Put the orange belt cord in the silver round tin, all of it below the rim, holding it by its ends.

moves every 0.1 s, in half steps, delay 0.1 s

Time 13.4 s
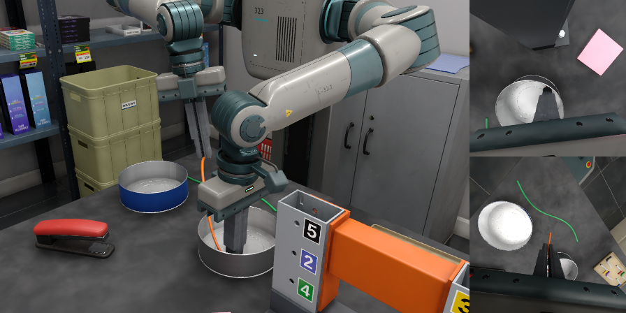C525 R488592445518598490597481484004e437517526 L502618392497600502431500428000e575528434

R563506502508574470500 L496498502502496504500
R559506494510574469500 L498498501504496503500
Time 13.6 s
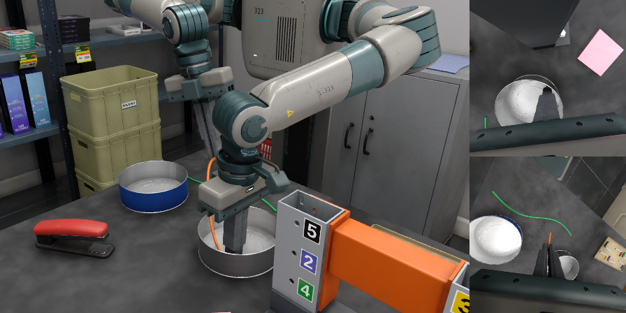C525 R494592445523596487589473462004e435518527 L502618392496600503432499427000e575528434

R557506489513574467500 L497498504502494504500
R551506483515572466500 L497498504502494504500
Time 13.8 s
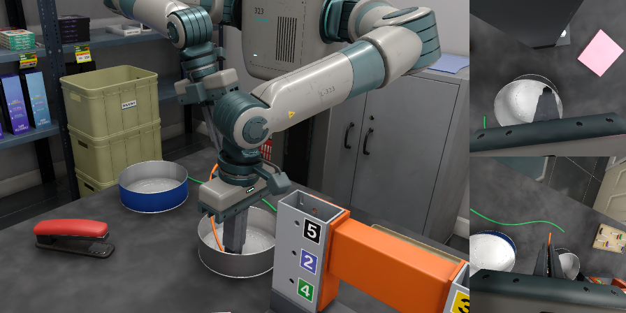C525 R500593445529594484575467442004e435519527 L502617392495600504433500426000e575529434

R549506477517572466500 L497498504502494504500
R545506473519570465500 L497498504504494503500
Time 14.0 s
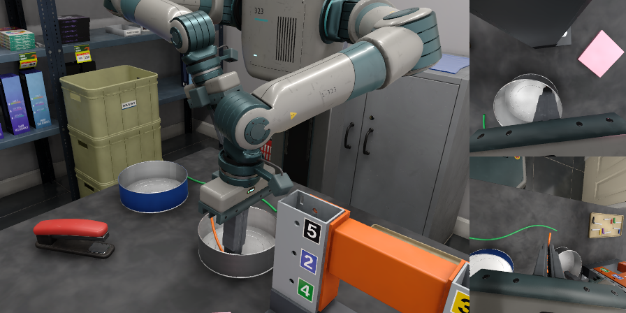C525 R505594443535592481556464425004e435520527 L502617392494600504434499425000e576529434

R543506469521570464500 L496498502504494503500
R538508463522568463500 L496498502502496504500
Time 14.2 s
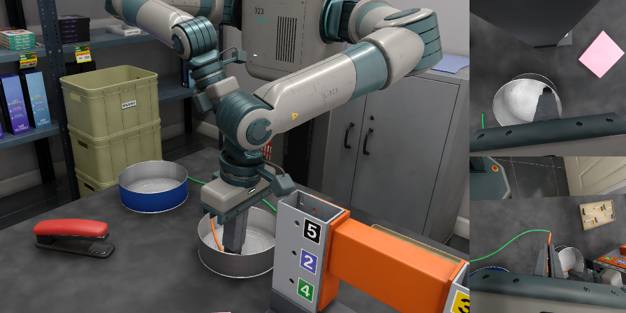C525 R509594441540589478534464413004e436522526 L501617392493600505436499423000e576529434

R535510457524566462500 L496498502502496504500
R529510449526566461500 L499498503502494504500
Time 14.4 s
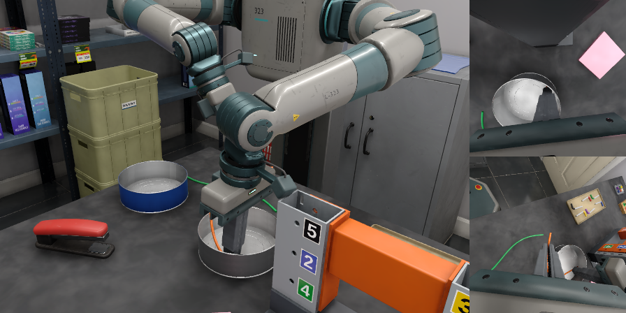C525 R513595437545586476511468406004e437524525 L501617392492600506437500422000e576530434

R525510444528566460500 L497498504504494503500
R517512437531564461500 L497498504504492503500
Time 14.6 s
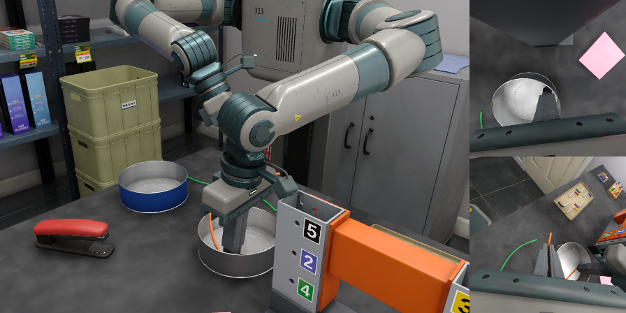C525 R515596433550582473488476404004e439527524 L501617392491599506438499421000e576530434

R509512430531562463500 L495498503504492505500
R499512423535562466500 L495498503503492505500
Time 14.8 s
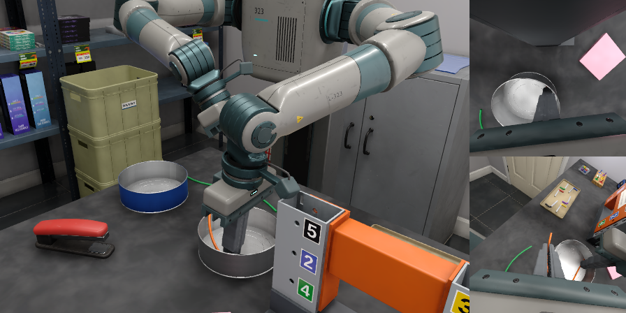C525 R517597427554579470466488407004e441530522 L501617392490599507440500420000e576530434

R492514422537560470500 L496498502503494505500
R488520431535554475500 L496498502502494504500
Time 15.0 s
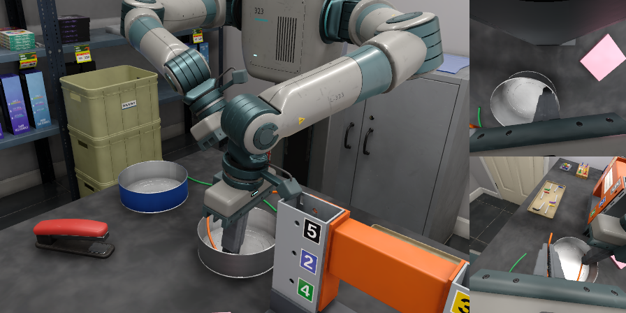C525 R518599420557576469449503414004e446534519 L500617392488599508442500418000e577531434

R487530444529544482500 L496498502502496504500
R488542464519528489500 L496498502501496502500
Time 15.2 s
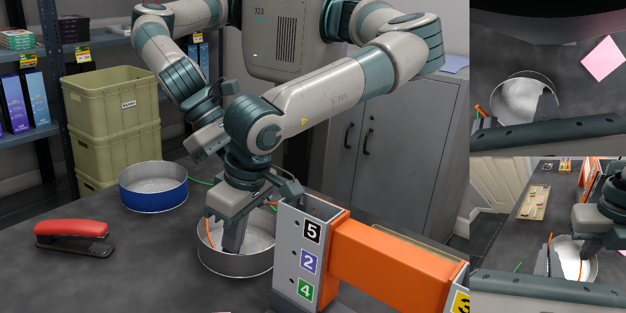C525 R517601413558575468435518426004e453538516 L500617392487599509444500417000e577531433

R492552484508514494500
R498554501502504499500
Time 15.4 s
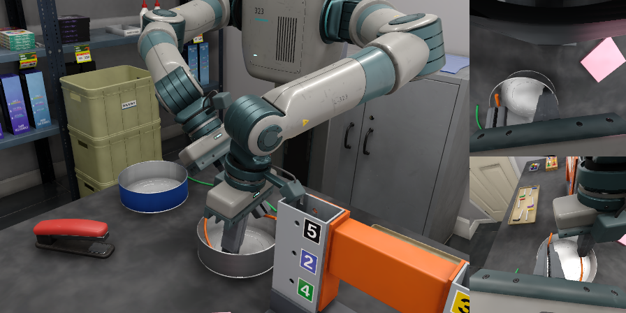C525 R515604409558575468429527435004e459541514 L500617392486599509445500417000e578531433

R501548513496498502500
R505534524494492505500 L500498504
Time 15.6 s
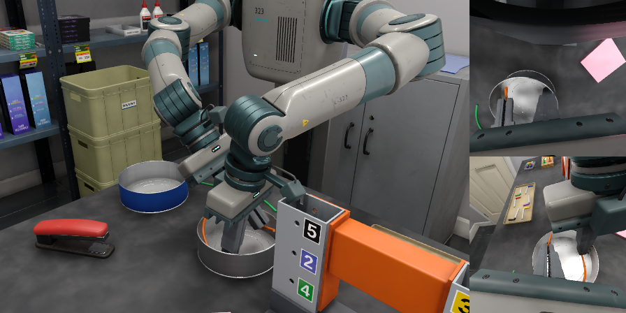C525 R515610408558575467428528436004e461545514 L500617392486599509445500416000e577531433

R505522531490490507500
R505510531492488506500
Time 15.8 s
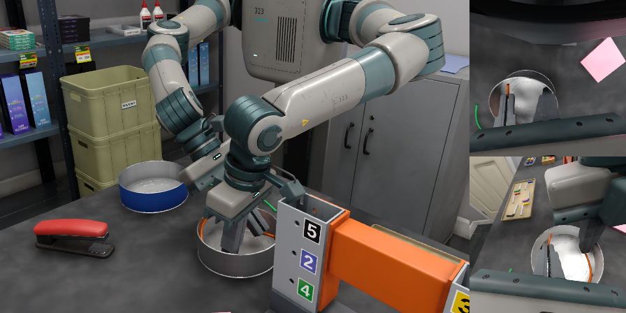C525 R516613409558575467429526435004e460547514 L500617392486599509445500416000e577531433

R503502525493490503500
R503500516
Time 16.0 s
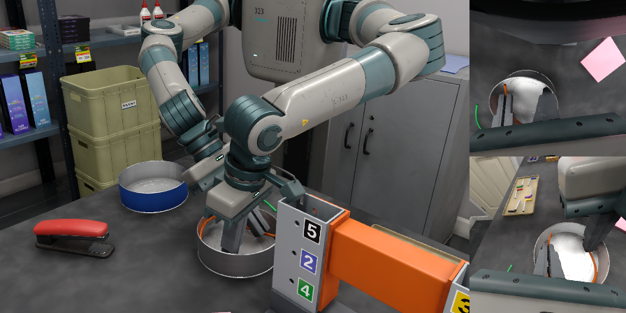C525 R516615412557575467430522432004e456547516 L500617392486599509445500416000e578531433

hold
hold
